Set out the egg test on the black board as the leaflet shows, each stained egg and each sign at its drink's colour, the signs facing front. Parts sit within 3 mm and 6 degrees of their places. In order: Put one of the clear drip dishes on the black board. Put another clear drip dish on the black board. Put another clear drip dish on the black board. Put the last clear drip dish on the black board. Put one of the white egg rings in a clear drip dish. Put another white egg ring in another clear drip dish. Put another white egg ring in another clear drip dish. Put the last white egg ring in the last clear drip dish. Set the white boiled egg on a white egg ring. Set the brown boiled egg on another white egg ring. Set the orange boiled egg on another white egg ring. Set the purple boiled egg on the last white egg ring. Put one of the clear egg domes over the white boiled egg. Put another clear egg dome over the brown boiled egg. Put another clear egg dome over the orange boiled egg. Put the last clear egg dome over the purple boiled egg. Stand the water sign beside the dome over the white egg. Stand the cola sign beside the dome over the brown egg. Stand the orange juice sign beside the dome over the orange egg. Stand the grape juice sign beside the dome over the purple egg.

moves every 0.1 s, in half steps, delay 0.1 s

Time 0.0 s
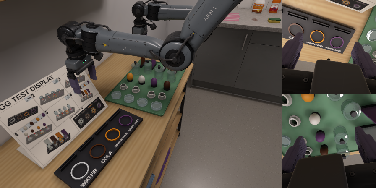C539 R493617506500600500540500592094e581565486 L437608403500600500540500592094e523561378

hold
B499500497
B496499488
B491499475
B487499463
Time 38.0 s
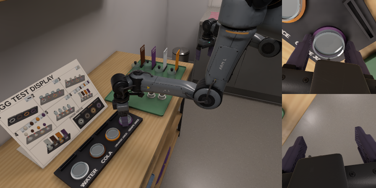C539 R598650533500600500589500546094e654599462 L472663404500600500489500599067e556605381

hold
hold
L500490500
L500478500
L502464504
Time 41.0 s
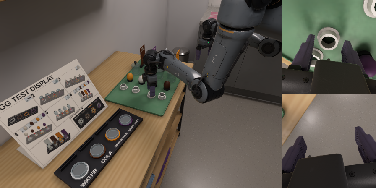C539 R598650533500600500589500546094e654599462 L506663456500600500480500598054e556605388

L500510500
hold
L500502500
hold
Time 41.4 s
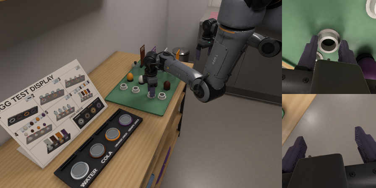C539 R598650533500600500589500546094e654599462 L506665456500600500481500598037e558605389

hold
L500490500
L498476496
L482464483
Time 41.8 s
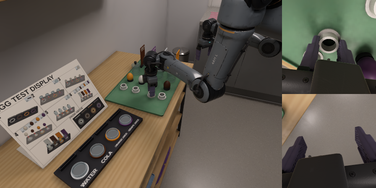C539 R598650533500600500589500546094e654599462 L506663456500600500480500598036e557605388

L466460468
L448464449
L434474432
L429480426
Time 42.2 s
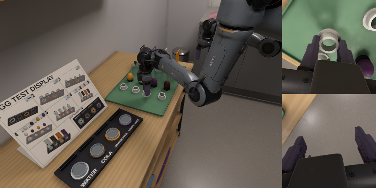C539 R598650533500600500589500546094e654599462 L497655448500600500480500598036e552604383

L430484425
L429488422
L430490420
L433492420
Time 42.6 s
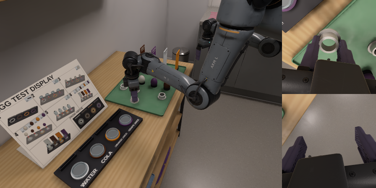C539 R598650533500600500589500546094e654599462 L481652431500600501481499598036e550604379

L434492418
L437494415
L437492415
L439492414
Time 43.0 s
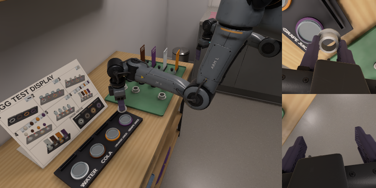C539 R598650533500600500589500546094e654599462 L466650412500600501481499598036e547603379

L443494412
L445494409
L448494408
L451494407
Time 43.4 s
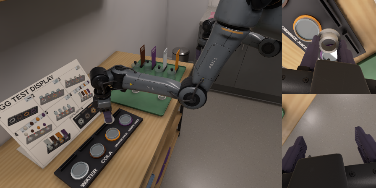C539 R598650533500600500589500546094e654599462 L455649395500600501481499598036e541602379

L454492407
L456494404
L457496402
L462498402
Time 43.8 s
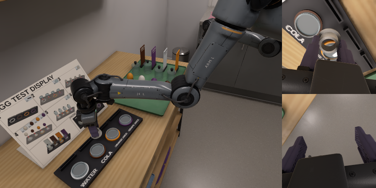C539 R598650533500600500589500546094e654599462 L443648372500600501481499598036e532599376

L464500402
L469508402
L473512407
L479520426
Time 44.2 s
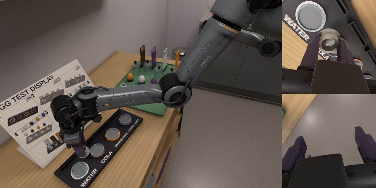C539 R598650533500600500589500546094e654599462 L436649350501600501481499598036e523594372

L487528448
L494528472
L499522490
hold
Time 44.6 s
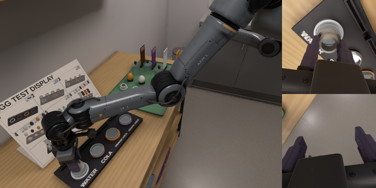C539 R598650533500600500589500546094e654599462 L433654340500600501481500598036e517589369

hold
hold
hold
hold
L500506500
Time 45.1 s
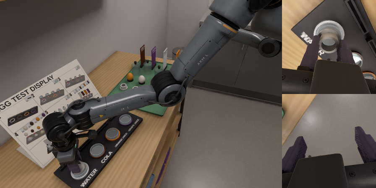C539 R598650533500600500589500546094e654599462 L433655340500600500481500598036e517589369

L499512502
L499516502
L500520500
L500518500
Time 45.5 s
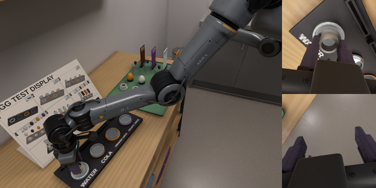C539 R598650533500600500589500546094e654599462 L433658340500600500481500598036e516589370

L500512500500500500512
L500506500
hold
hold
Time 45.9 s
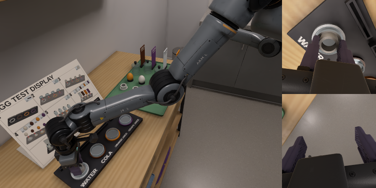C539 R598650533500600500589500546094e654599462 L433660340500600500481500598036e516589370

hold
hold
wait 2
L500488500
L501476503500500500506
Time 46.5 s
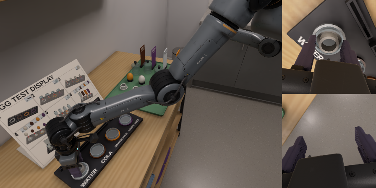C539 R598650533500600500589500546094e654599462 L433660340500600500481500598048e516589370

L506470513
L512468529
L522476558
L529484579
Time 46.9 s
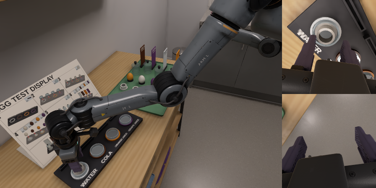C539 R598650533500600500589500546094e654599462 L434654344500600500481500598048e519591370

L536492594
L538496598
L537500599
L536502598
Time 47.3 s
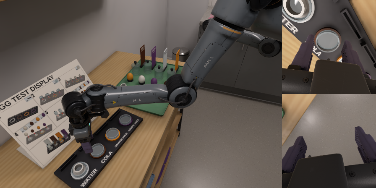C539 R598650533500600500589500546094e654599462 L442651363500600500481500598054e530597375

L536502598
L536504598
L537504596
L537504596
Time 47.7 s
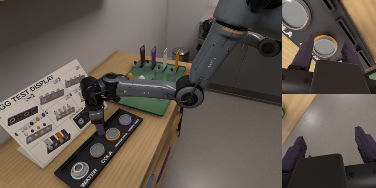C539 R598650533500600500589500546094e654599462 L450652385500600500481500598054e538601379

L536504598
L536504598
L536504598
L536504598
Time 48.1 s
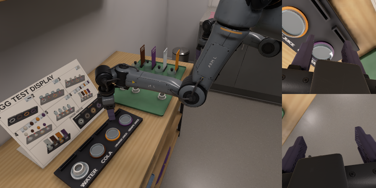C539 R598650533500600500589500546094e654599462 L457652403500600500481500598054e542602382

L536504598
L537504596
L538504598
L536504598
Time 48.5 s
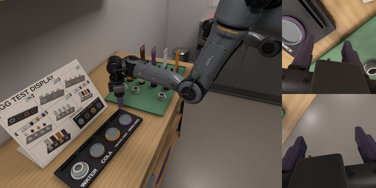C539 R598650533500600500589500546094e654599462 L466653428500600500481500598054e543602386

L536504598
L537502596
L535502595
L532504589
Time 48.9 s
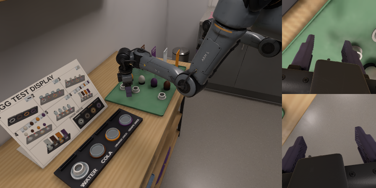C539 R598650533500600500589500546094e654599462 L475654449500600500480500598054e542601395

L528502576
L524502562
L515502539
L509500523
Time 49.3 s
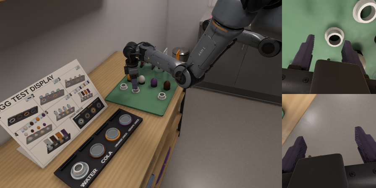C539 R598650533500600500589500546094e654599462 L481655466500600500481500598054e542598405

L505500511
L501500503500500500500
hold
hold
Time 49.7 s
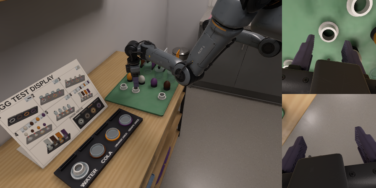C539 R598650533500600500589500546094e654599462 L483655470500600500481500598054e542598407

hold
L500512500
L500524500
L500534500
L499540497
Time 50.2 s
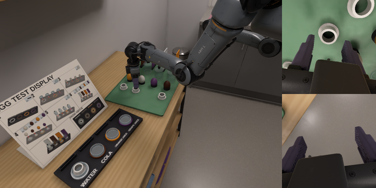C539 R598650533500600500589500546094e654599462 L482658470500600500480500598054e543598408

L499532497
L500518500500500500477
L499508502
hold
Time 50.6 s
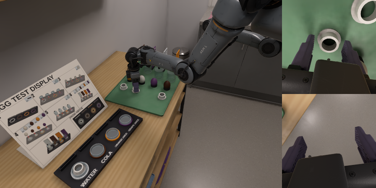C539 R598650533500600500589500546094e654599462 L482664469500600500481500598054e545597410

L500502500
hold
hold
L500488500
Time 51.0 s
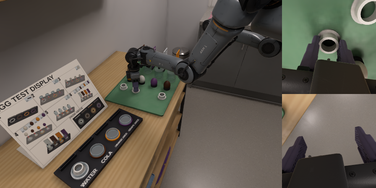C539 R598650533500600500589500546094e654599462 L482665469500600500481500598036e545597410

L498476496
L493466478
L485462457
L477466430
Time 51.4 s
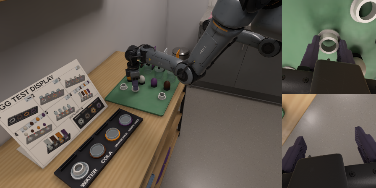C539 R598650533500600500589500546094e654599462 L482660468500600500481500598036e544598407

L472472412500498500500
L470478404
L469482402
L467486401498498499500
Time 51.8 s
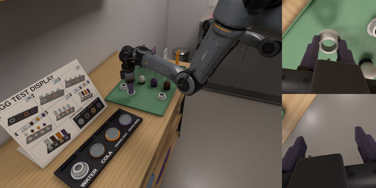C539 R598650533500600500589500546094e654599462 L476653450500600501480499598036e543601394

L465490400
L467492401500498500500
L469492402500496500500
L469492402
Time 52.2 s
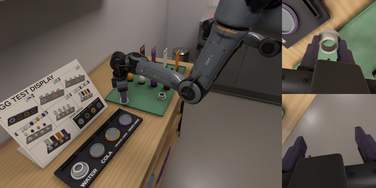C539 R598650533500600500589500546094e654599462 L468651428500600501478500598036e543602385

L467492401
L467492401499496502500
L467492401
L467494401e495498489
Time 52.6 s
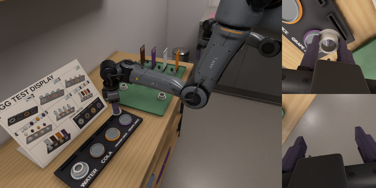C539 R598650533500600500589500546094e654599462 L461649406500600501476499597036e544603379

L467496401498498499500e493498496
L467498401e486498496
L467500401500498500500
L469506405
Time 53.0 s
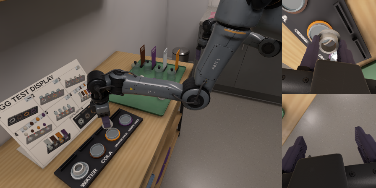C539 R598650533500600500589500546094e654599462 L453648384501600500475500597036e542602377

L472512412499498502500
L475520428
L483526450
L492526473
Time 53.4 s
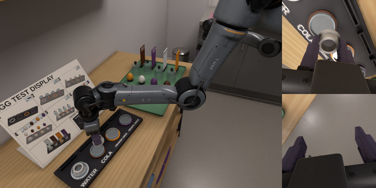C539 R598650533500600500589500546094e654599462 L447651365500600501474499596036e536600376

L497522491
hold
L500502500
hold
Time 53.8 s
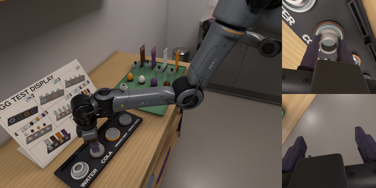C539 R598650533500600500589500546094e654599462 L446655361500600500474500596036e534600376

hold
hold
L501506503
L501510503
L500516500
